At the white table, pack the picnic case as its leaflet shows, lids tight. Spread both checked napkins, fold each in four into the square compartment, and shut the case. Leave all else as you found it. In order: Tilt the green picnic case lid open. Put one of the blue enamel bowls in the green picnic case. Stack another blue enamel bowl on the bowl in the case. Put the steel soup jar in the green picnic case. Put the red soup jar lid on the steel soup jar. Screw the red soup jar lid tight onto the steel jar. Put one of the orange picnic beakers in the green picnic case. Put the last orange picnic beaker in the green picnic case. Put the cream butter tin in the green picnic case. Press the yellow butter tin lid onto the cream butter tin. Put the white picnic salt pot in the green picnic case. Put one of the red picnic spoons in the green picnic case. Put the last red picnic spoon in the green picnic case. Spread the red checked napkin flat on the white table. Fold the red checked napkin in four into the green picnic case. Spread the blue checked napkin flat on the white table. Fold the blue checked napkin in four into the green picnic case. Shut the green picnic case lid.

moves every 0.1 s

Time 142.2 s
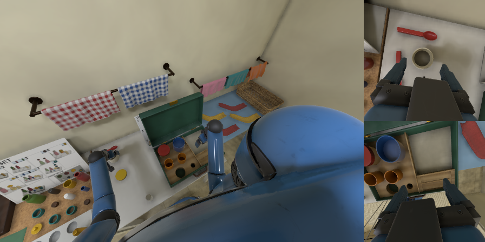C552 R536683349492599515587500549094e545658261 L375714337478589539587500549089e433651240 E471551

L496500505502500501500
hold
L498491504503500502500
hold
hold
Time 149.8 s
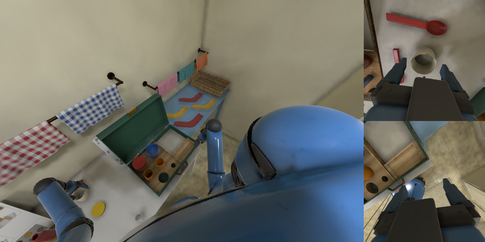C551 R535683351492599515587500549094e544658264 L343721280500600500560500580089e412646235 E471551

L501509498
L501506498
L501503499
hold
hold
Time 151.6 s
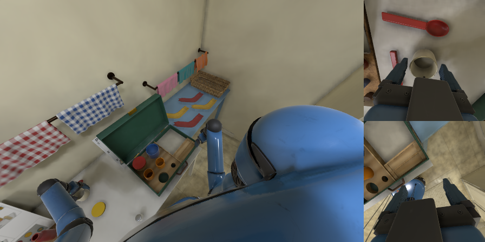C551 R535683351492599515587500549094e544658264 L342725280500600500560500580084e412646235 E471551

hold
L502500498500500500495
L502500498
L502500498500500500495
hold
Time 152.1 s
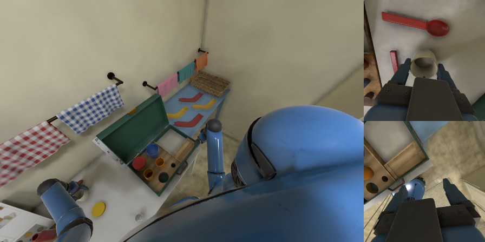C551 R535683351492599515587500549094e544658264 L343725280500600500560500580069e412646235 E471551

L501499498500500500495
hold
L501499498501500500495
hold
hold
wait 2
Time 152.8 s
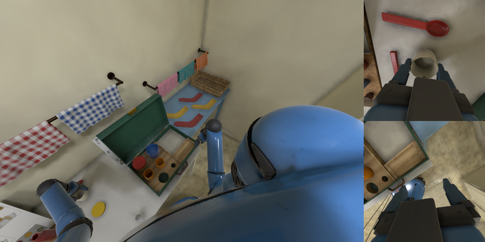C551 R535683351492599515587500549094e544658264 L342725280500600501561499580067e412646235 E471551

L503496498
L504491498499500500500
L506484497
L510477497
L521475497
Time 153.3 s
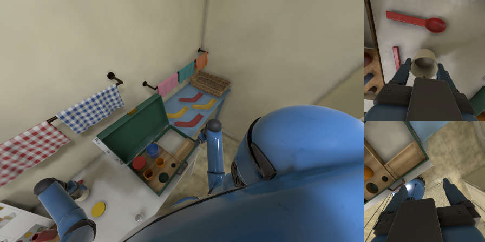C551 R535683351492599515587500549094e544658264 L344720280500600500561500580067e415648233 E471551

L532478497
L539482497
L542486498
L544489498
L545491498
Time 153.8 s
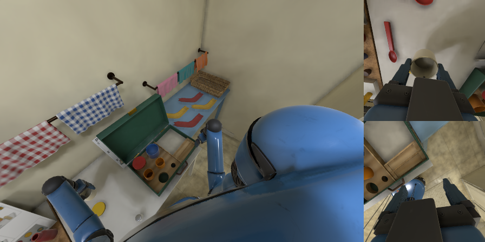C551 R535683351492599515587500549094e544658264 L365708279499600500560501580067e432655226 E471551

L545493498
L545495499
L546495499
L546495500
L545496500
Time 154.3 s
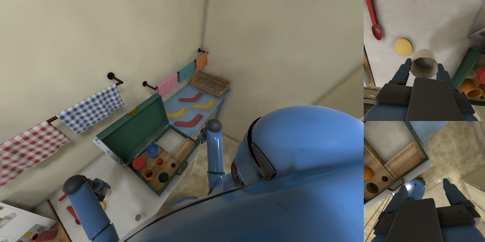C551 R535683351492599515587500549094e544658264 L388704280499600500560501580067e446658216 E471551

L546497500
L546497501
L545497501
L545497500
L546498501
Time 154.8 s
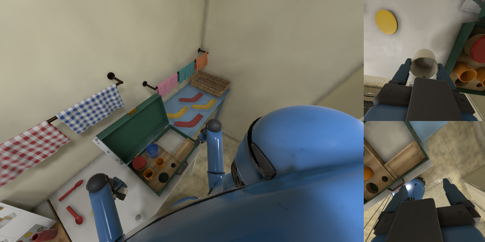C551 R535683351492599515587500549094e544658264 L415701281499600500560501580067e453658205 E471551

L546499503
L546499504
L546499507
L545499510
L544500515
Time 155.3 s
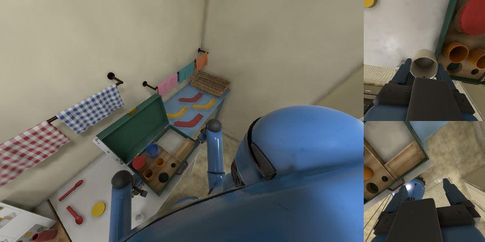C551 R535683351492599515587500549094e544658264 L437700284499600500560501580067e451657202 E471551

L543501519
L542502522
L540504524
L537506527
L534508528
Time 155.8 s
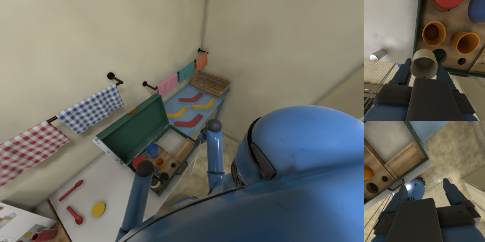C551 R535683351492599515587500549094e544658264 L461701297499600499560501580067e451658215 E471551

L528515525
L520523520
L511525512
L504522504
L501516500
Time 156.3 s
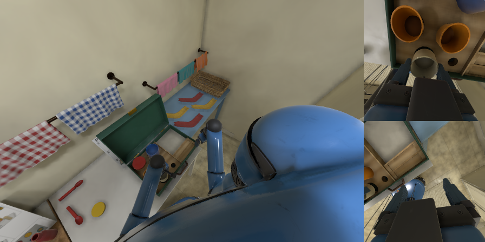C551 R535683351492599515587500549094e544658264 L470712306500600499561500580067e453657224 E471551

L500510498
L501505498
L501502499
hold
hold
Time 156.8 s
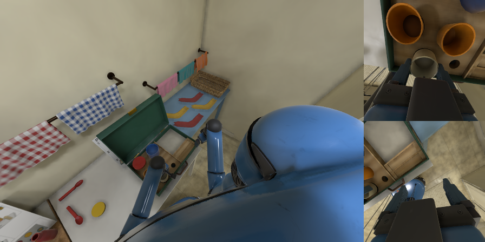C551 R535683351492599515587500549094e544658264 L470715306500600500561500580067e453657224 E471551

hold
hold
L501502498
L501504498
L501505498
L502505499
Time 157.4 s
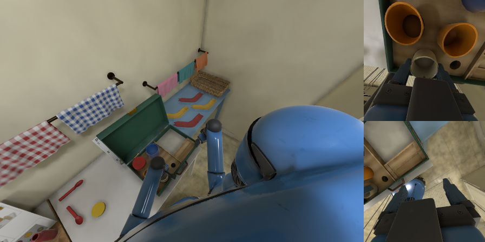C551 R535683351492599515587500549094e544658264 L470716306500600500561500580067e453657223 E471551

L501506499
L501506499
L501506498
L501506498
L501506498
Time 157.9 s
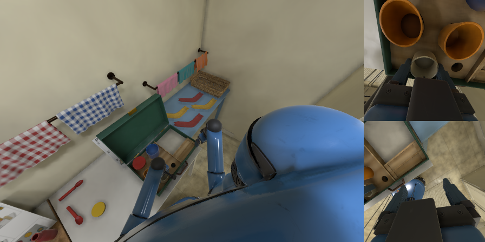C551 R535683351492599515587500549094e544658264 L470720306500600500561500580067e453657224 E471551

L501506499
L501505499
L501505499
L501506498
L501506498
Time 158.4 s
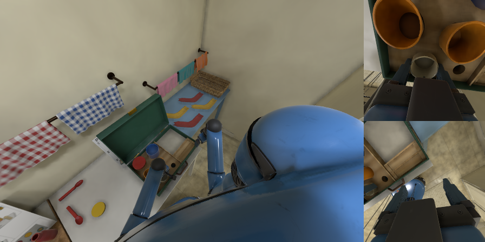C551 R535683351492599515587500549094e544658264 L470723306500600500561500580067e453657224 E471551

L501506499
L501505499
R500500499 L500499499
L501499499
hold
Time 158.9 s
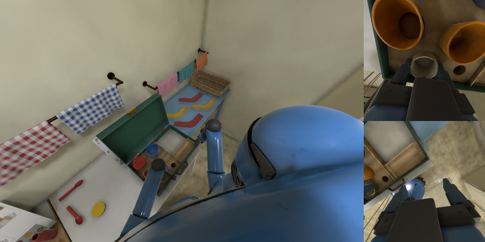C551 R535683351492599515587500549094e544658264 L470723306500600500561500580067e453657224 E471551

hold
hold
hold
R502501498 L501501499500500500511
L501501499
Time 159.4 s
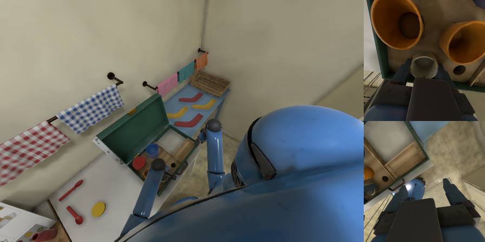C551 R535683351492599515587500549094e544658265 L470723306500600500561500580067e453657224 E471551

hold
hold
hold
hold
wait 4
L502496498
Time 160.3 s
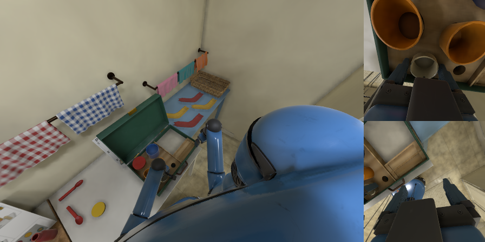C551 R535683351492599515587500549094e544658264 L470723306500600500560500580078e453657224 E471551

L502492498501500501500
L501489498
L501487498500500500500
L501487499
L501489499
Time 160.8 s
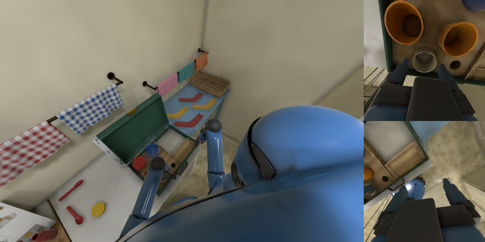C551 R535683351492599515587500549094e544658264 L470716306500600500560500580078e453657223 E471551

L501493499
L501496499
hold
hold
hold
L499496496
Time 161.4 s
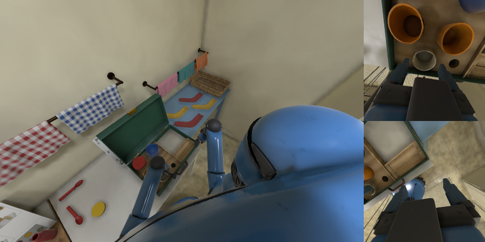C551 R535683351492599515587500549094e544658264 L470714306500600500560500580078e453657223 E471551

L497492493500500500504
L491488486
L484486480500500500506
L476491474
L470498470
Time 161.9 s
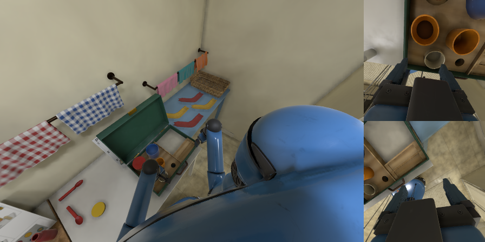C551 R535683351492599515587500549094e544658264 L462708298500600500560500580084e451658214 E471551

L466501469
L464501471500500501503
L464500473
L463501473
L462502474
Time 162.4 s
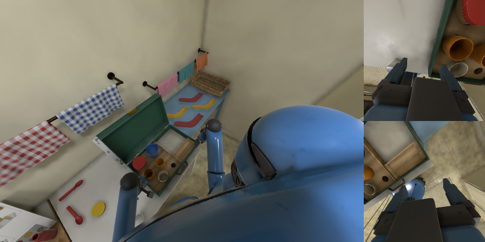C551 R535683351492599515587500549094e544658264 L442707282500600501561499580087e451657198 E471551

L461503476
L460504478
L459505480500500501503
L458507482
L457508483
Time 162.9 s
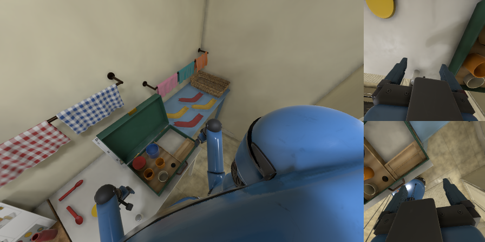C551 R535683351492599515587500549094e544658264 L419709271500600501561499580087e459656195 E471551

L456509485
L456510486
L456511487
L456512489
L455513490
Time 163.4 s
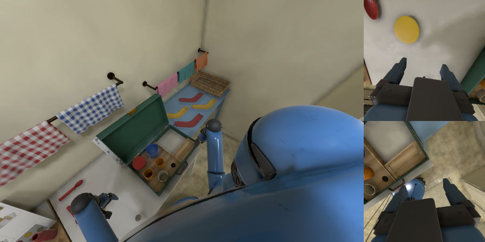C551 R535683351492599515587500549094e544658264 L398714265500600501561499580090e457657205 E471551

L456514491
L459515494
L465517496
L477519498
L489519499
